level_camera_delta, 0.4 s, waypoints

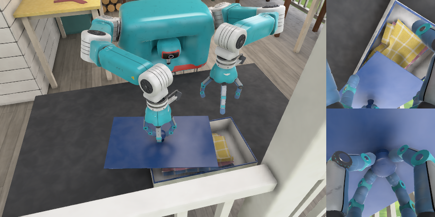R -28 579 498, 1 100 0, 1 0 -100, 23, tips 0 -17 122, 23 0 122, 0 19 122, -14 0 122. L 181 530 624, 0 100 0, 100 0 -10, 100, tips 0 57 123, 96 0 108, 0 -56 123, -92 0 112. Base. Camera 719, -2 69 73, 100 3 0

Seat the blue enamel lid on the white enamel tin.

R500499500500500500485t500528480i459502467m500461467r536502470 L500500501500500500501t500499500i500500500m500500500r496500497 B501498520
